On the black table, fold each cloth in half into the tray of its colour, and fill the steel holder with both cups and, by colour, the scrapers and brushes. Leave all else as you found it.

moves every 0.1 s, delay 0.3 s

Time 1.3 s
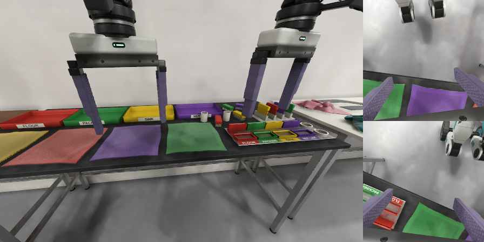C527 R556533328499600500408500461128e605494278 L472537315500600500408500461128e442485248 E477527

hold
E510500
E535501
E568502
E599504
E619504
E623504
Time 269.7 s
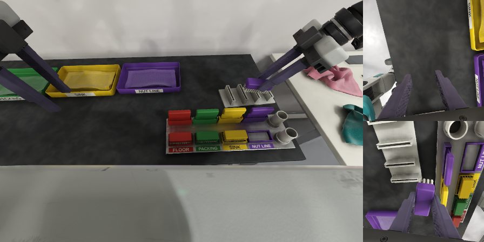C560 R566578327456590506489501401033e630535259 L422565302500600500499500600050e368524257 E500560

R510504461499493501500
R509507465500494501500
R507514475500496500500
R504523485
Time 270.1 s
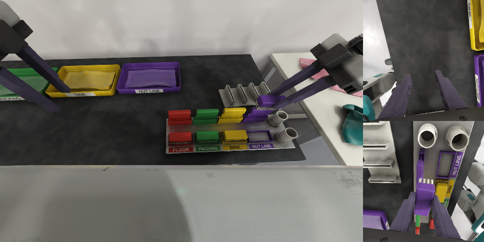C560 R570579309457590501498500400033e635534244 L422565302500600500499500600050e368524257 E500560

R502528494
R501528499
R500526500
R500522500
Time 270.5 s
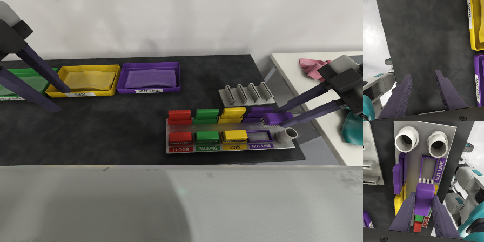C560 R573585298456590498505500400033e637532232 L422565302500600500499500600050e368524257 E500560

R500518500
R500514500
R500511500
R500507500
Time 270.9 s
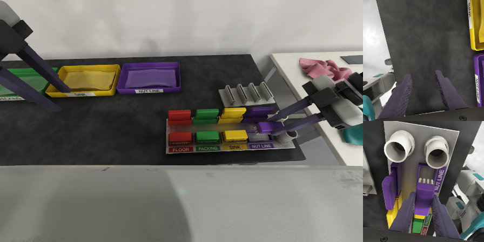C560 R574597298456590498505500400033e637533232 L422565302500600500499500600050e368524257 E500560

hold
hold
hold
R500502500
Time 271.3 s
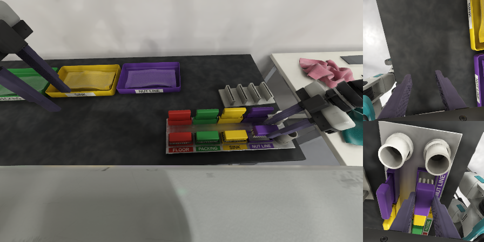C560 R574602298456590498504500400033e637533232 L422565302500600500499500600050e368524257 E500560

R500504500
R500506500
R500507500
R500507499
R500507499
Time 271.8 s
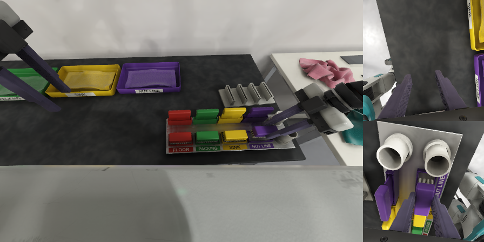C560 R574603298456590498504500400033e637533232 L422565302500600500499500600050e368524257 E500560

R500507500
R500507501
R501506500
R501504500
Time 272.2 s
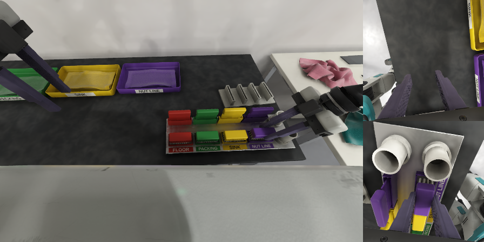C560 R574606297456590498504500400033e637534232 L422565302500600500499500600050e368524257 E500560

R500502500
hold
hold
R500500500500500500519
